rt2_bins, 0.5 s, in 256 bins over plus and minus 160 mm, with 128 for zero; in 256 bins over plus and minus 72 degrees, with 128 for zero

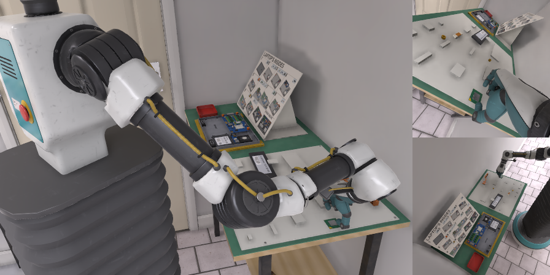R 439 -430 21, 2 3 -100, 58 81 3, 26, tips 16 18 107, 16 76 107, 6 44 74, -10 40 66, -21 39 59. Base. Camera -260 -703 642, 61 65 -46, 70 -71 -7

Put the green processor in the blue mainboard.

0 128 129 108 128 127 128 184 128 128 128 128 128 128 128 128 128 128 128 128 128 128 128 128 128 128
